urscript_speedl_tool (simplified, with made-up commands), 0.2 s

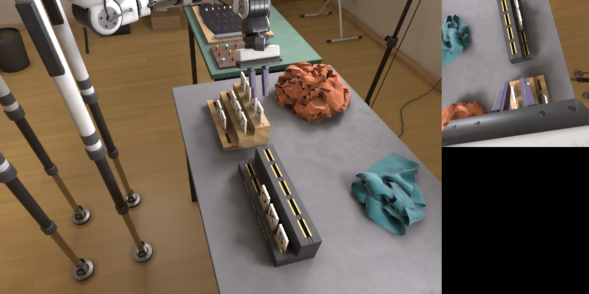R 106 504 696, 11 90 -42, -97 0 -24, 22. Base. Camera 710, 0 72 69, 100 0 0

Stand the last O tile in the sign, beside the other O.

speedl(in_tool([-0.204, -0.050, -0.087, 0.00, 0.00, 0.00]), a=5)
rq_move(205)
set_base([0.000, 0.000, 0.00])
